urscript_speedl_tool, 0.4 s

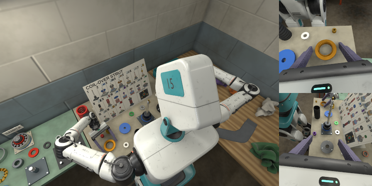R 278 822 639, -60 73 -32, -46 0 89, 102. L -197 1056 325, 49 72 -50, -71 0 -70, 104. Base. Camera 1856, 2 80 61, 100 -2 0

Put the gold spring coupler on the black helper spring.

speedl(in_tool([0.000, 0.000, 0.000, 0.00, 0.00, 0.00]), a=5) # right
rq_move(51) # right
speedl(in_tool([-0.001, 0.000, 0.001, 0.00, 0.00, 0.00]), a=5) # left
rq_move(108) # left
set_base([0.000, 0.000, 0.000])
